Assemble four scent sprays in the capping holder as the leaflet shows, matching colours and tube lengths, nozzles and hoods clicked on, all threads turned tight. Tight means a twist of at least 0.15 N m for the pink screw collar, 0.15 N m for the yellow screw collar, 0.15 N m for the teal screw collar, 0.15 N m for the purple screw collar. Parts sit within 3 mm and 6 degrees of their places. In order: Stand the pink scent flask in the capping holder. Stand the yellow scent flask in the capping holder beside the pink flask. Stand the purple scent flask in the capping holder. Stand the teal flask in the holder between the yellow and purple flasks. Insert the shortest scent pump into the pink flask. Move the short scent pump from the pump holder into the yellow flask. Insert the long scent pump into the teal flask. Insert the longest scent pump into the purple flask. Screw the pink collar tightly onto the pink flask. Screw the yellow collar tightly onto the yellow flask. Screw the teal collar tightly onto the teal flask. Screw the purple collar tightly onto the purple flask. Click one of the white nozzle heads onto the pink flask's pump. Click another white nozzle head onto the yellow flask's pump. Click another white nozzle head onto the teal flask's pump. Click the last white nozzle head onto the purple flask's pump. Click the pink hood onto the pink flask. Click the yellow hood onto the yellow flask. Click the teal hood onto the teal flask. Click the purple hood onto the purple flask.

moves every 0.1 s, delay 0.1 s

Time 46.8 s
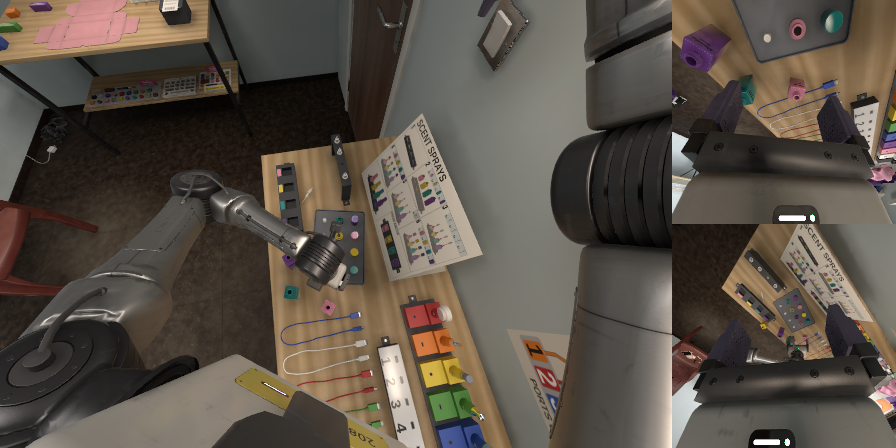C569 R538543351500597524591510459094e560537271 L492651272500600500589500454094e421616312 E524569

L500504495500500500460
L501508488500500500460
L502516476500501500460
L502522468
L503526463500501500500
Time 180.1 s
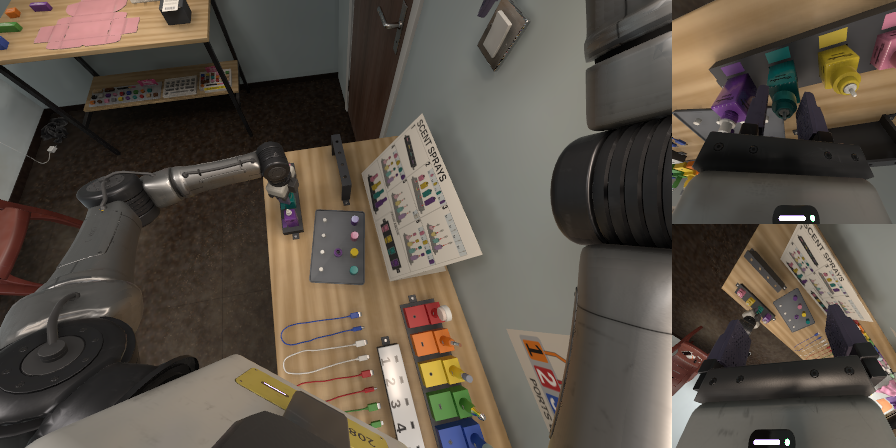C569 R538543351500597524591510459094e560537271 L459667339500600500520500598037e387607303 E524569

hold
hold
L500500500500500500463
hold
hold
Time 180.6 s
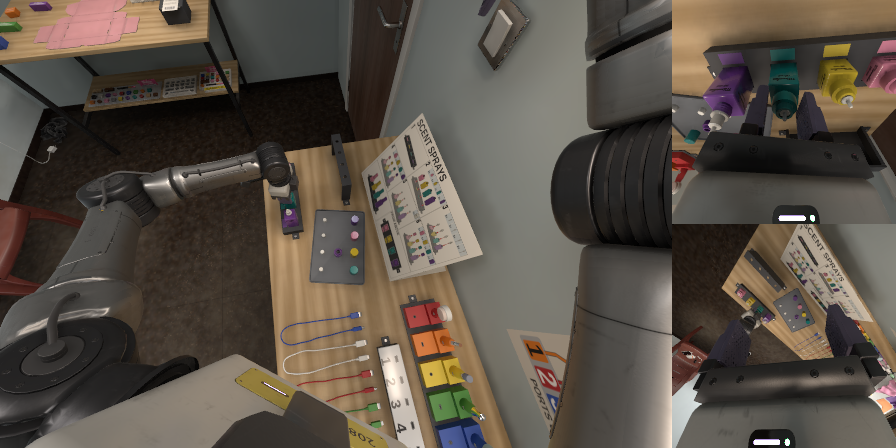C569 R538543351500597524591510459094e560537271 L459666339500600500508500600037e387607304 E524569

hold
hold
hold
L501500500500504500500
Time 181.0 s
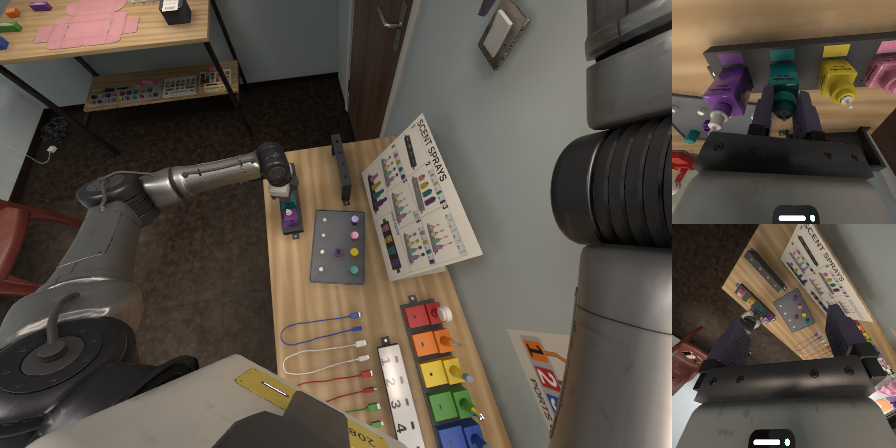C569 R538543351500597524591510459094e560537271 L459666339500600500508500600027e387607304 E524569

L501500500500522500500
L500500500500542500500
L500500500500552499500
L500500500500554500500
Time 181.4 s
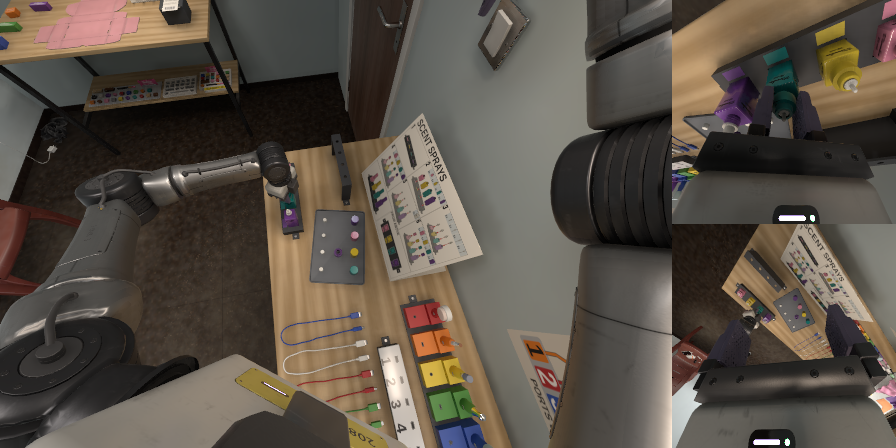C569 R538543351500597524591510459094e560537271 L459667339500600500546500589027e387606304 E524569

L501500500500555500500e500491504
L501500500500556500500
L500500500500555500500
L500500499500555500500
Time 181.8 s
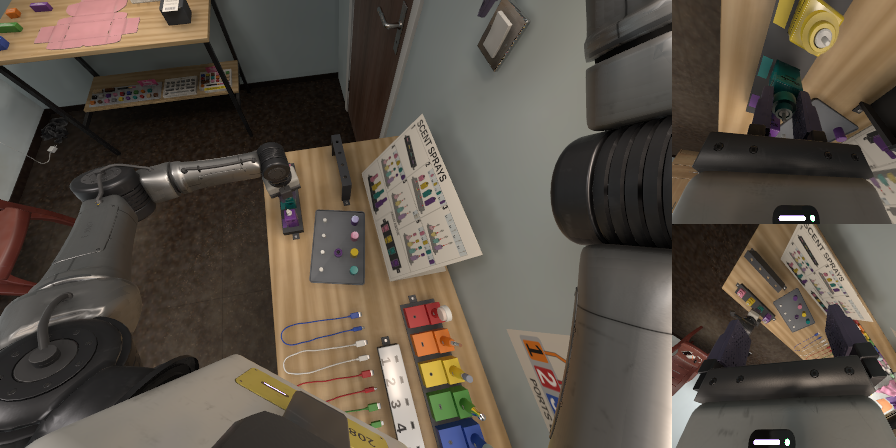C569 R538543351500597524591510459094e560537271 L459667339500600500595500530027e387603306 E524569

L500500499500555500500
L500500500499555500500e501491505
L500500500499555500500
L500500500500555500500
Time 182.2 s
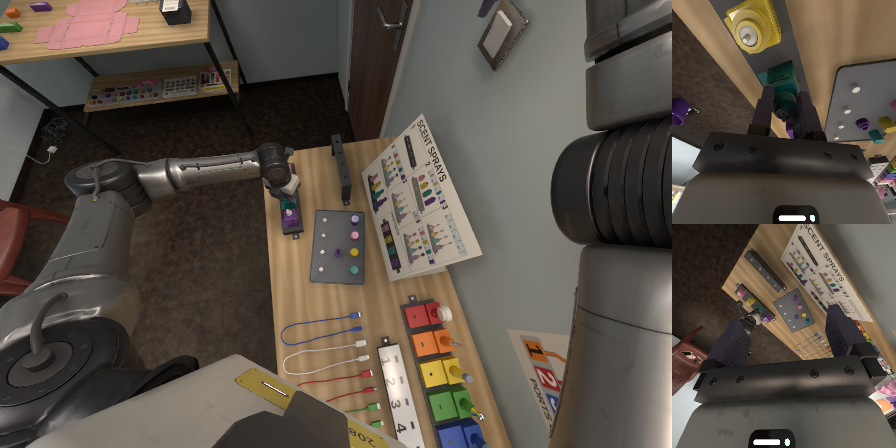C569 R538543351500597524591510459094e560537271 L459667339500600500589500454027e387600307 E524569

L500500499500555500500
L500500499500555500500
L500500500500555500500
L500500500500555500500e502493504
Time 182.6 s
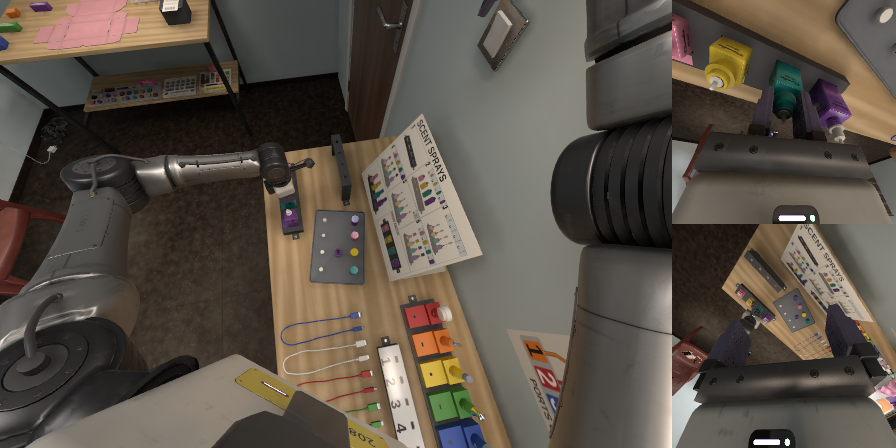C569 R538543351500597524591510459094e560537271 L459667339500600500539500408027e387598308 E524569

L500500500500555500500
L500500500500555500500
L500500500500555500500
L500500500500551501510e502493504
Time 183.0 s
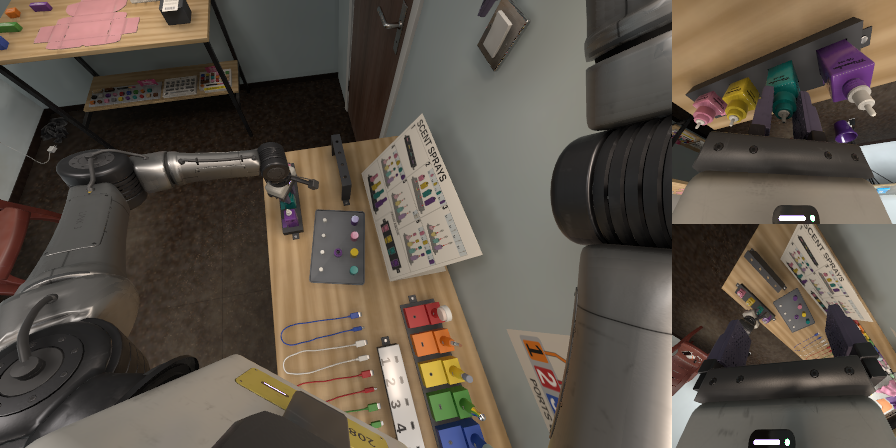C569 R538543351500597524591510459094e560537271 L459667339501600500462500407027e387595309 E524569

L500500500500533500500
L500500500500514500500
hold
L500500500500496500500
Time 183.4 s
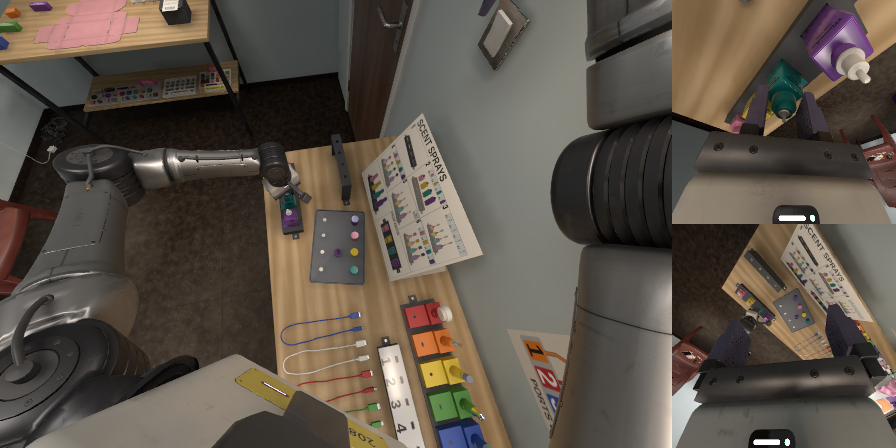C569 R538543351500597524591510459094e560537271 L459667339500600500423500437037e388593310 E524569

L500500500500478500500
L500500500500460500500
L500500500500450500500
L500500500500448500500
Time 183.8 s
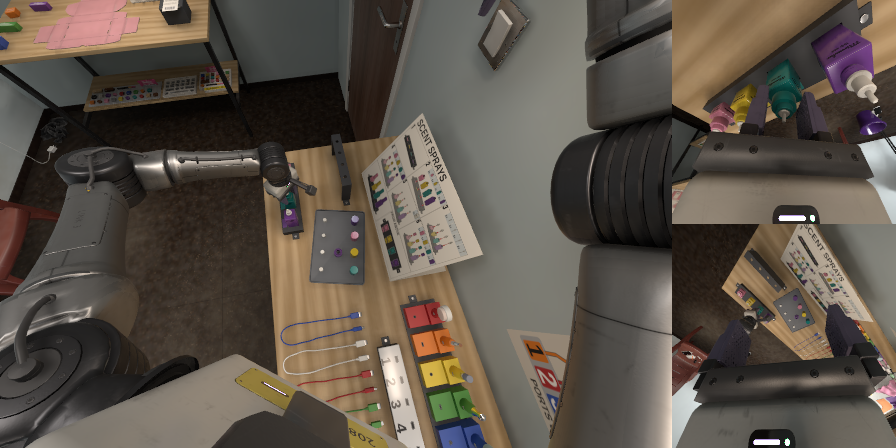C569 R538543351500597524591510459094e560537271 L459667339500600500452500413037e387595310 E524569

L500500500500448500500e499503498
L500500499500448500500
L500499500500448500500
L500500500500448500500
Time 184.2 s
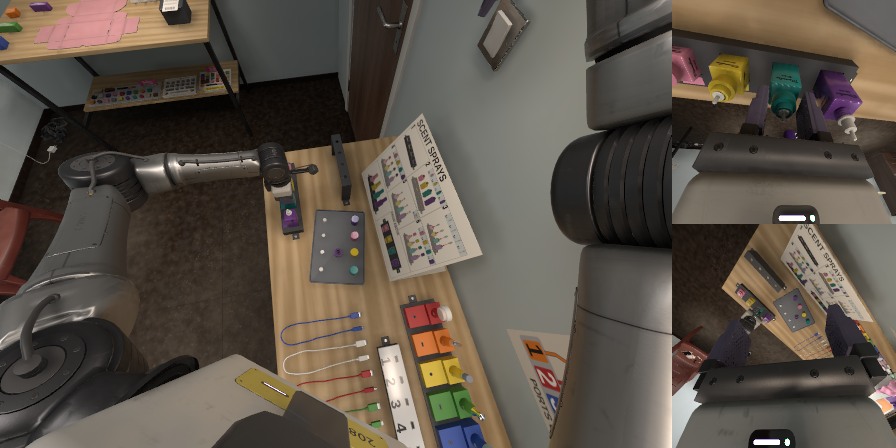C569 R538543351500597524591510459094e560537271 L459667339500600500524500403037e387597309 E524569

L500500500500448500500
L500500500500448500500
L500500500500447500500e500504498
L500500500500447500500
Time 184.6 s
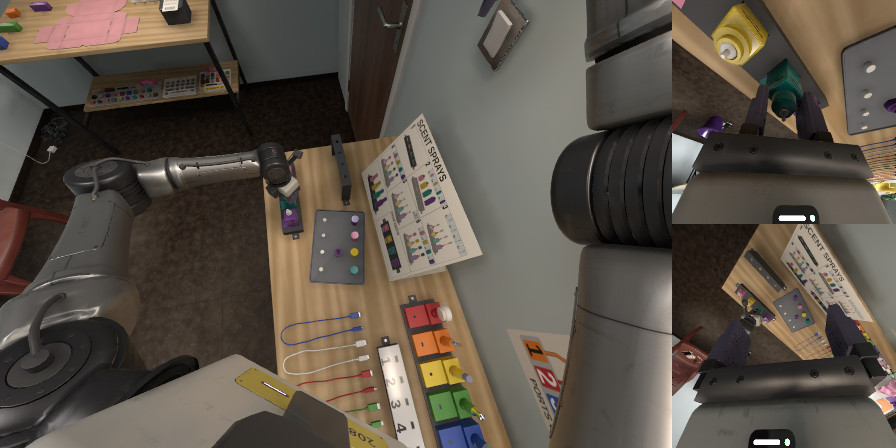C569 R538543351500597524591510459094e560537271 L459667339500600500584500445037e387600307 E524569

L500500500500448500500
L500500500500451500500
L500500500500469500500
L500500500500488500500
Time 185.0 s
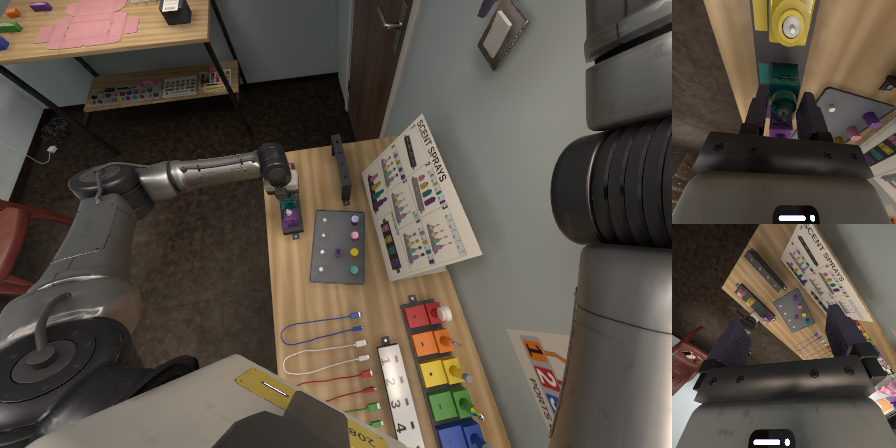C569 R538543351500597524591510459094e560537271 L459667339500600500600500506037e387602306 E524569

hold
hold
L500500500500500500464
hold
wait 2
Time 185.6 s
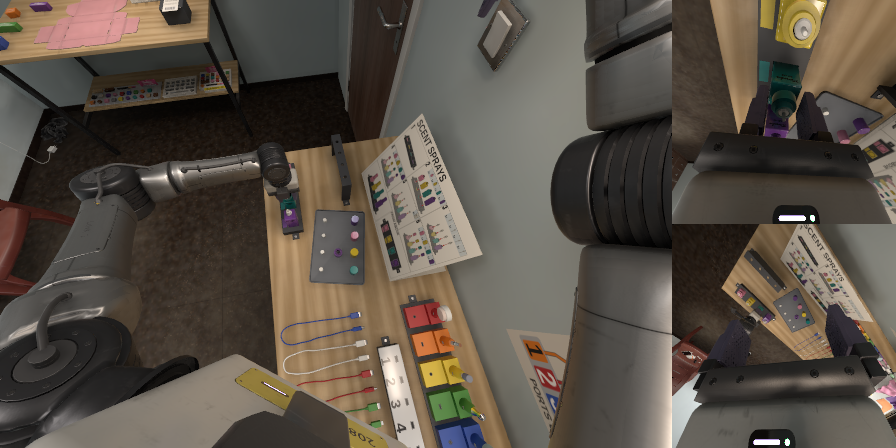C569 R538543351500597524591510459094e560537271 L459667339500600500599500517037e387603306 E524569

hold
hold
L500500500500504500500
L500500500500522500500
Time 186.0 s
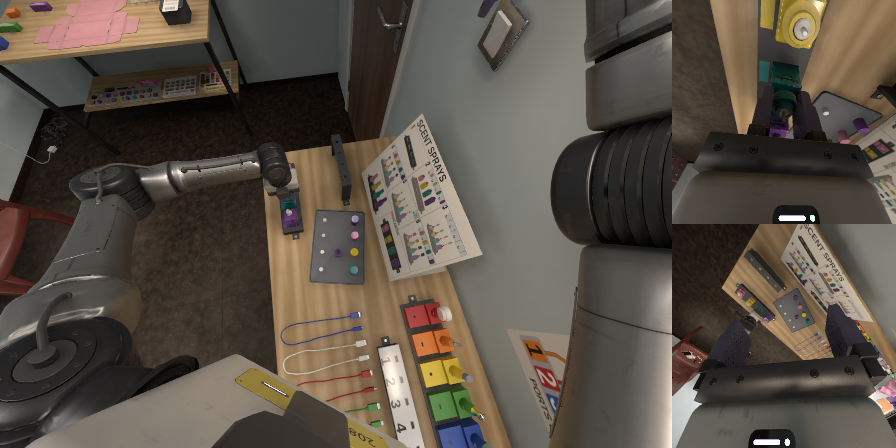C569 R538543351500597524591510459094e560537271 L459667339500600500599500517027e387603306 E524569

L500500500500542500500e500492504
L500500500500554500500
L500500500500556500500
L500500500500555500500
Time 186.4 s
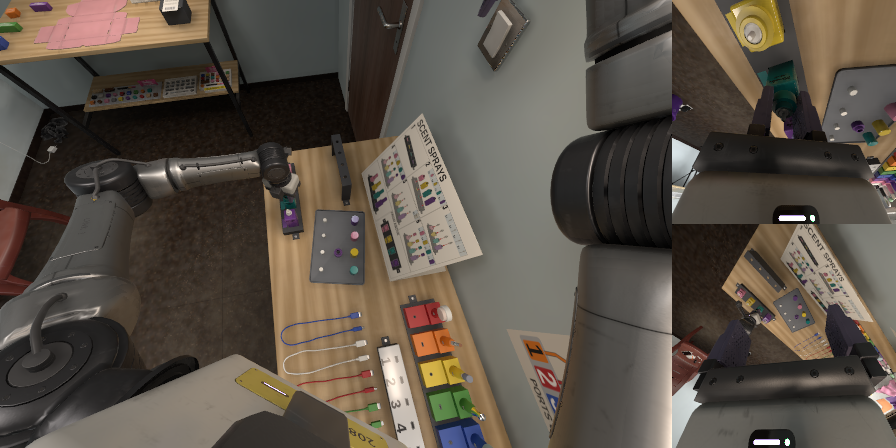C569 R538543351500597524591510459094e560537271 L459667339500600500591500458027e387600307 E524569

L500500500500555500500
L500500500500556500500
L500500500500556500500e501492504
L500500500500556500500
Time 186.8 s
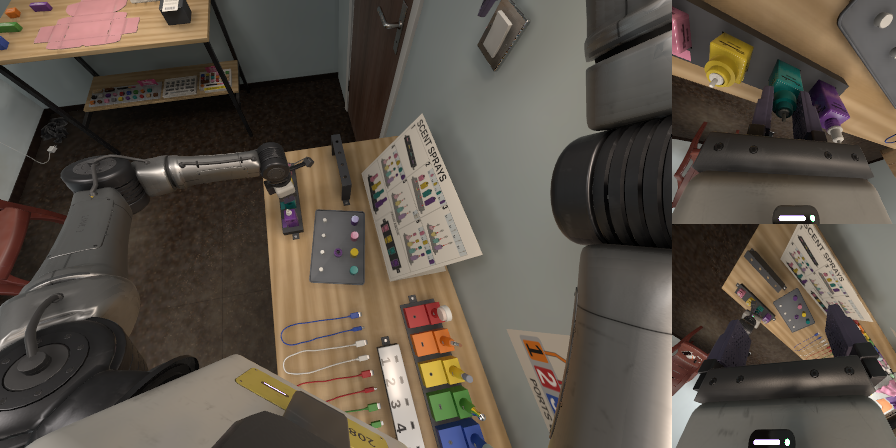C569 R538543351500597524591510459094e560537271 L459667339500600500534500406027e387598308 E524569

L500500500500555500500
L500500500500555501500
L500500500500556501500
L500500500500556500500e502492504
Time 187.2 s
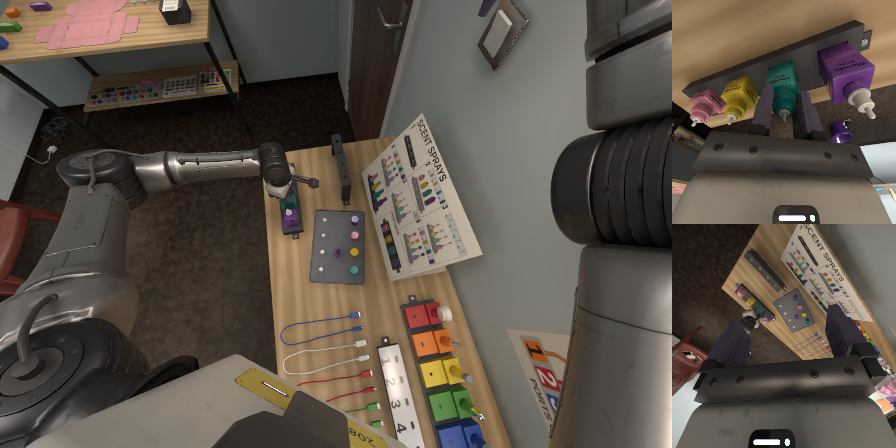C569 R538543351500597524591510459094e560537271 L459667339500600500457500410027e387596309 E524569

L500500500500556500500
L500500499500556500500
L500500499500554500500
L500500500500547500500
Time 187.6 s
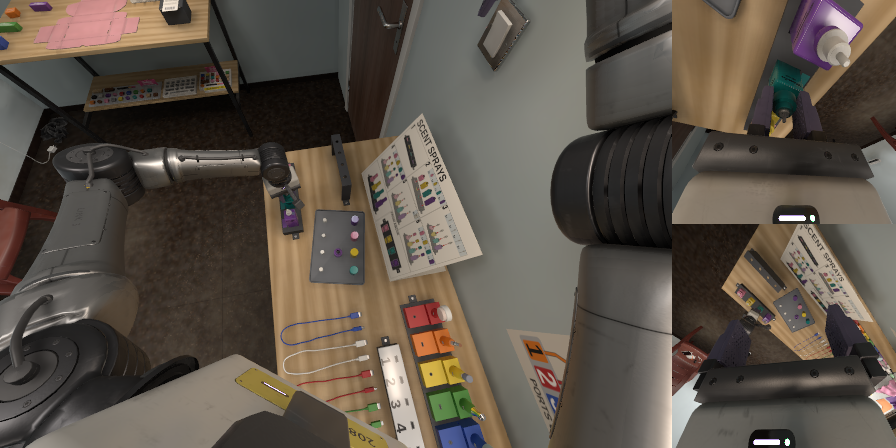C569 R538543351500597524591510459094e560537271 L459667339500600500405500468027e388593311 E524569

L500500500500540500500
L500500500500536500500
L500500499500536500500e502494503
L500500500500536500500
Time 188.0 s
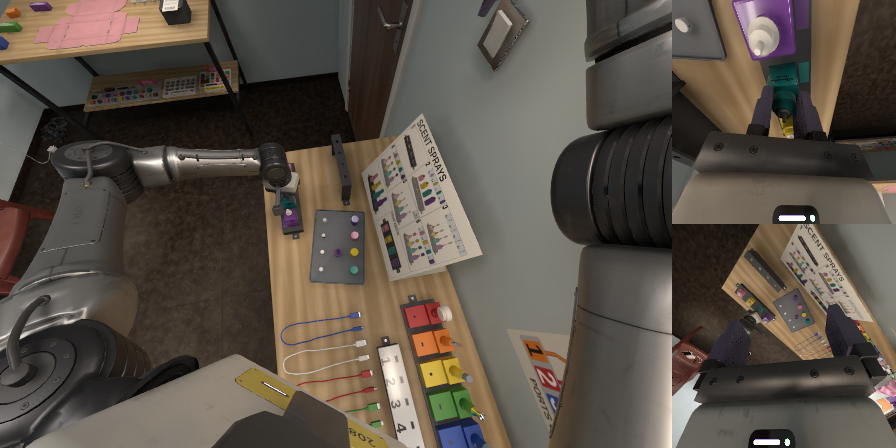C569 R538543351500597524591510459094e560537271 L459667339500600500402500518028e388592311 E524569

L500500500500534500500
L500500500500522500500
hold
hold
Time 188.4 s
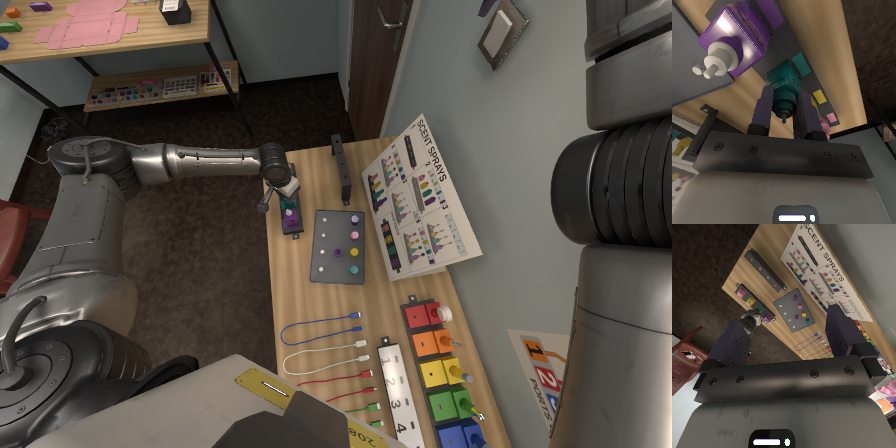C569 R538543351500597524591510459094e560537271 L459667339500600500419500558027e388590312 E524569

hold
L500500500500500500510
hold
hold
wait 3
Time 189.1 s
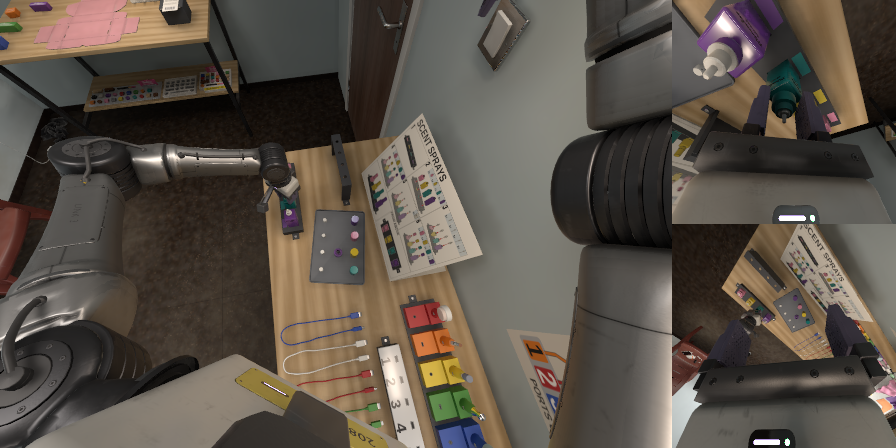C569 R538543351500597524591510459094e560537271 L459667339500600500419500558034e388590312 E524569

hold
hold
L500491500
L500480500500498500505
L500467500500485500500
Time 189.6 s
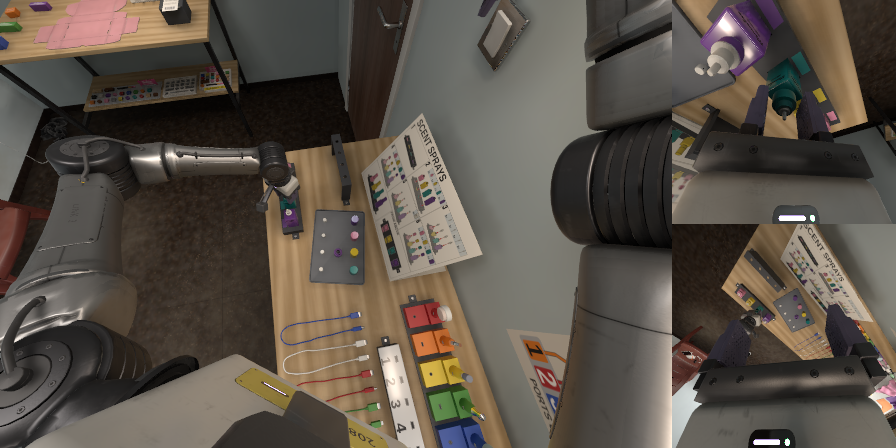C569 R538543351500597524591510459094e560537271 L459666339500600500419500558037e388590312 E524569

L502460499500470500500
L509466492500457500500
L517480482500451500500e505496504
L527498471499452500500
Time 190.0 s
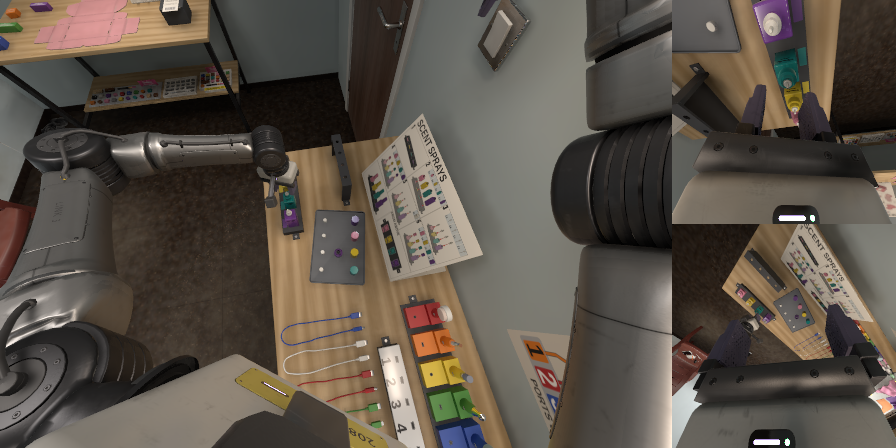C569 R538543351500597524591510459094e560537271 L460652338500600501403500524042e386585311 E524569

L534510465499456500500
L537518462500457500500
L536521462500457500500
L536522463500457500500
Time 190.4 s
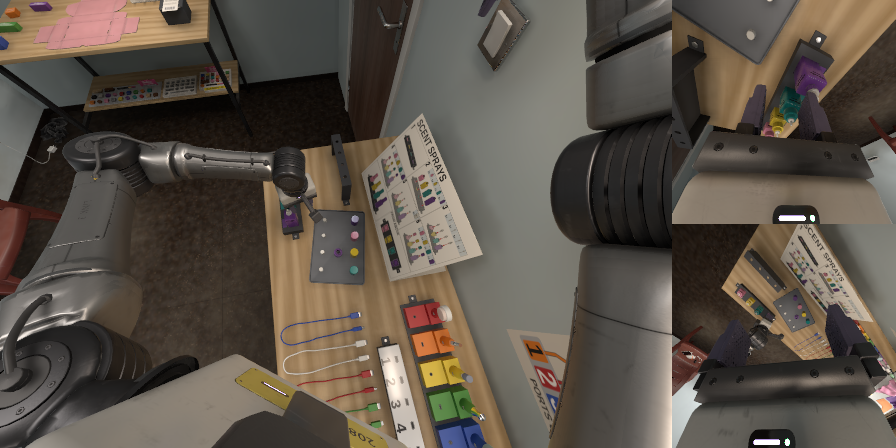C569 R538543351500597524591510459094e560537271 L475655323500600501411500453042e394590314 E524569

L536522463500457500500
L536522462500460500500
L535523463500463500500
L534523465500464499500
